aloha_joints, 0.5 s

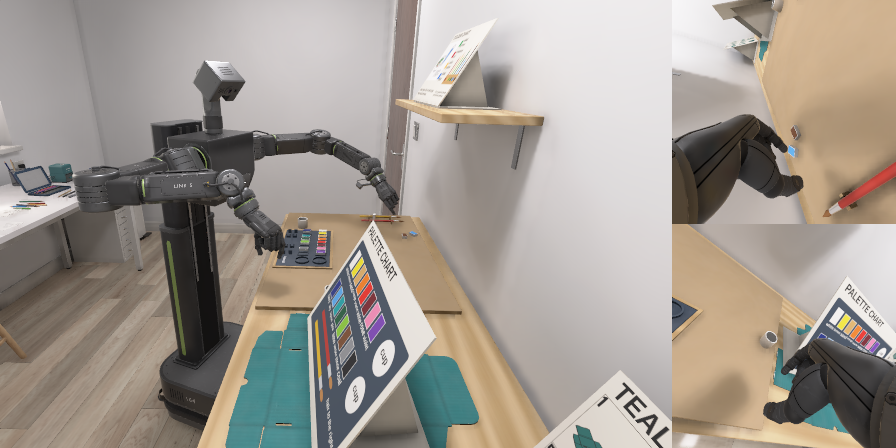R joints 117 86 -115 125 68 -62 44, 461 -340 139, 0 0 -100, 100 2 0, 27, tips 12 12 105, 13 66 106, 5 37 62, -9 34 56, -18 33 50. L joints 94 56 -106 84 96 -30 -49, 650 289 88, 47 23 -85, -44 90 0, 22, tips 12 -15 105, 13 -63 105, 6 -37 62, -8 -33 55, -18 -33 50. Torso joints 693. Base. Camera 921 -1113 563, -32 88 -36, 94 35 3
[1.641, 0.973, -1.854, 1.469, 1.674, -0.526, -0.851, 0.27, 0.012, -0.015, 0.105, 0.013, -0.063, 0.105, 0.006, -0.037, 0.062, -0.008, -0.033, 0.055, -0.018, -0.033, 0.050, 2.040, 1.505, -2.005, 2.190, 1.187, -1.082, 0.766, 0.34, 0.012, 0.012, 0.105, 0.013, 0.066, 0.106, 0.005, 0.037, 0.062, -0.009, 0.034, 0.056, -0.018, 0.033, 0.050, 0.693, 0.000, 0.000, 0.000]

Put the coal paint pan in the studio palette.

[1.348, 1.311, -1.608, 1.638, 2.177, -0.561, -1.827, 0.27, 0.013, -0.015, 0.105, 0.013, -0.064, 0.105, 0.006, -0.037, 0.062, -0.008, -0.034, 0.055, -0.017, -0.033, 0.050, 2.038, 1.501, -2.006, 2.186, 1.187, -1.081, 0.766, 0.33, 0.012, 0.012, 0.105, 0.013, 0.066, 0.105, 0.005, 0.037, 0.062, -0.009, 0.034, 0.056, -0.018, 0.033, 0.049, 0.693, 0.000, 0.000, 0.000]
